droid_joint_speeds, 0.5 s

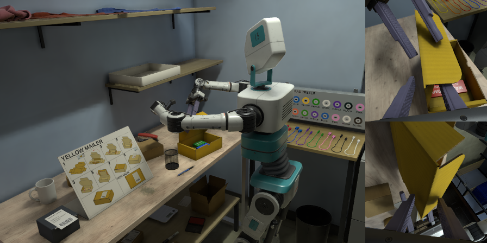R joints 82 33 -74 75 -52 76 -26, 507 -17 205, -20 77 -61, -84 19 51, 51. L joints 89 30 -92 69 -47 71 -74, 526 32 146, -18 -68 -71, -97 26 0, 50. Torso joints 383. Base. Camera -466 1491 850, 53 -77 -35, -84 -55 -5

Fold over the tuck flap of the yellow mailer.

[0.00, -0.01, 0.00, -0.02, 0.01, 0.01, 0.00, 0.61, -0.05, -0.09, 0.07, -0.69, 0.03, 0.38, -0.36, 0.61, 0.000, 0.000, 0.000, 0.000]
